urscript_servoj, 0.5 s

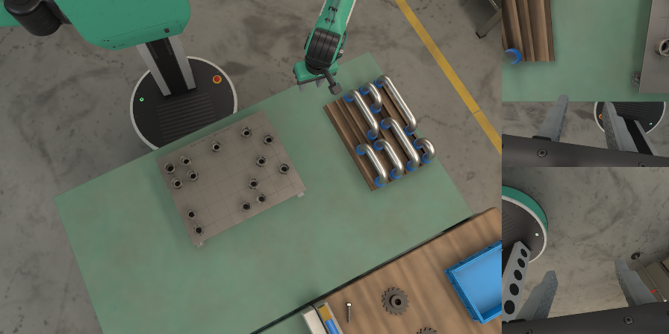R joints 89 115 -92 127 -87 109 -154, 205 -569 1012, -38 -1 -92, -23 -97 10, 70. L joints 103 84 -93 121 96 -98 37, 433 440 1079, 0 0 -100, 0 -100 0, 42. Torso joints 663. Base. Camera 863 140 2081, -23 6 -97, 28 96 -1
servoj([1.5463, 2.0096, -1.6082, 2.2103, -1.5253, 1.9036, -2.6793]) # right
rq_move(92) # right
servoj([1.7924, 1.4720, -1.6212, 2.1115, 1.6803, -1.7052, 0.6455]) # left
rq_move(158) # left
set_torso([0.663])
set_base([0.000, 0.000, 0.0000])

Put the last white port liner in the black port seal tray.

servoj([1.5463, 2.0034, -1.6078, 2.2095, -1.5233, 1.9052, -2.6736]) # right
servoj([1.7901, 1.4696, -1.6230, 2.1052, 1.6790, -1.7030, 0.6411]) # left
set_base([-0.038, -0.041, -0.0188])
